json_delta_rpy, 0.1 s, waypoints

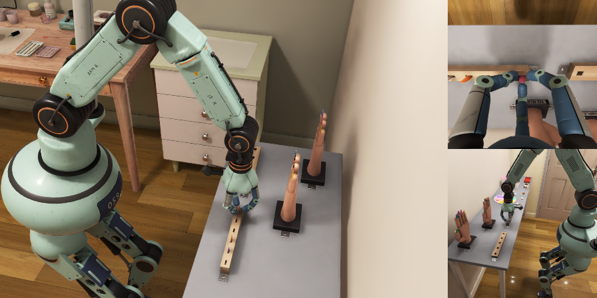R 431 11 47, 0 0 -100, 47 88 0, 19, tips 0 -17 147, 15 9 147, -15 9 147. Base. Camera 588 -789 938, -19 74 -64, 97 25 1

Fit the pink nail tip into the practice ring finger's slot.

{"arm": {"position": {"x": -0.4, "y": 0.0, "z": 0.6}, "grip": 0.09, "thumb": {"thumb_x": 0.0, "thumb_y": 6.0, "thumb_z": 0.0}, "index": {"index_x": -5.0, "index_y": -3.0, "index_z": 0.0}, "middle": {"middle_x": 5.0, "middle_y": -3.0, "middle_z": 0.0}}, "base": {"forward": -0.1, "left": -0.2, "turn_left": 0.0}}
